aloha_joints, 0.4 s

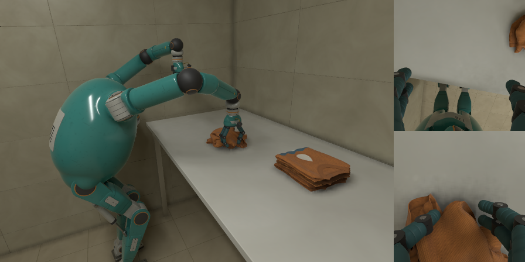R joints -45 134 56 86 115 -67 -147, 519 -394 34, 0 1 -100, -98 20 0, 52, tips 0 -36 146, 12 34 147, -12 34 147. L joints 144 41 -77 88 -61 98 -9, 439 -27 269, 0 0 -100, 0 -100 0, 126, tips 0 75 145, 12 -74 147, -12 -74 147. Torso joints 374. Base. Camera -172 -1207 490, 48 80 -34, 85 -53 -5
[2.511, 0.717, -1.343, 1.531, -1.064, 1.717, -0.157, 1.00, 0.000, 0.075, 0.145, 0.012, -0.074, 0.147, -0.012, -0.074, 0.147, -0.789, 2.342, 0.971, 1.501, 2.011, -1.165, -2.563, 0.42, 0.000, -0.036, 0.146, 0.012, 0.034, 0.147, -0.012, 0.034, 0.147, 0.374, 0.000, 0.000, 0.000]

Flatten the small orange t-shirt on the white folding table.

[2.511, 0.717, -1.342, 1.531, -1.064, 1.717, -0.156, 1.00, 0.000, 0.075, 0.145, 0.012, -0.074, 0.147, -0.012, -0.074, 0.147, -0.803, 2.353, 0.965, 1.506, 2.009, -1.140, -2.546, 0.42, 0.000, -0.036, 0.146, 0.012, 0.034, 0.147, -0.012, 0.034, 0.147, 0.374, 0.000, 0.000, 0.000]
